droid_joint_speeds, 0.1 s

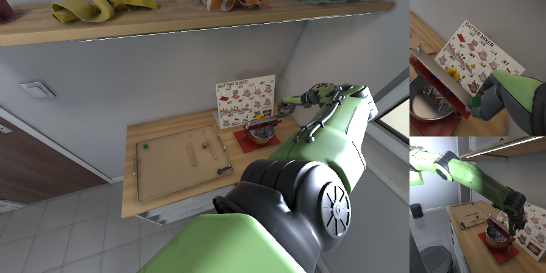R joints -53 87 34 50 97, 255 -766 195, 1 1 -100, 98 -20 1, 12, tips 14 28 124, 16 65 125, 7 45 70, -10 42 61. Torso joints 792. Base. Head -41 53. Camera 107 -50 739, 46 -40 -80, -65 -76 0

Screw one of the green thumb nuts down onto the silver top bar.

[0.00, 0.00, 0.01, -0.01, 0.00, 0.80, -0.007, -0.013, 0.000, 0.006, 0.019, 0.000, 0.000, 0.000, 0.000, 0.000, 0.000, 0.000, 0.000, 0.000, 0.000, 0.00, 0.00, 0.00]
